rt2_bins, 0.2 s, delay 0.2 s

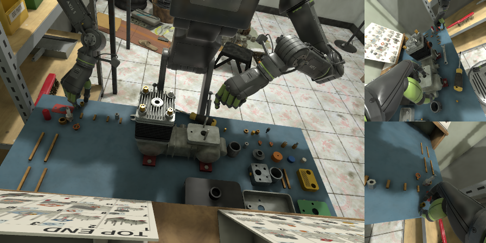R 288 -409 15, 0 0 -100, 88 -47 0, 12, tips 15 28 125, 15 67 125, 6 44 74, -10 40 66, -21 39 60. L 370 72 182, 0 0 -100, -31 95 0, 39, tips 15 -10 124, 15 -84 125, 7 -43 74, -10 -40 66, -21 -39 60. Base. Camera 892 -154 662, -66 13 -74, -1 98 18

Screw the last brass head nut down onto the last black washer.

0 128 128 128 128 128 128 255 128 129 128 128 125 128 128 128 128 128 128 128 128 128 128 128 128 128 128 128 128 151 128 128 128 128 128 128 128 128 128 128 128 128 128 128 128 128 128 128
